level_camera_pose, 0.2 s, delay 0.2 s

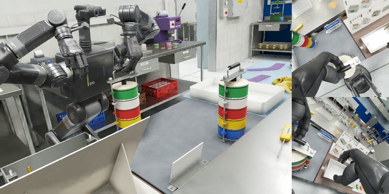R -273 206 888, 0 100 0, 58 0 -81, 47, tips 15 16 125, 23 77 125, 6 78 125, -10 40 66, -22 39 59. L -118 220 986, -51 81 30, -56 -58 59, 11, tips 16 -35 124, 24 -61 125, 7 -60 126, -10 -43 56, -22 -42 51. Base. Camera 542, -3 34 94, 100 9 0
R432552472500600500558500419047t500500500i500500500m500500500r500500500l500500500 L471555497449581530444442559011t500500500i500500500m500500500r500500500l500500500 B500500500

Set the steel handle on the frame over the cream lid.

Rm500499500r500501500l501500500 L471556496449581530444442559000t502481493i498509497m498511496
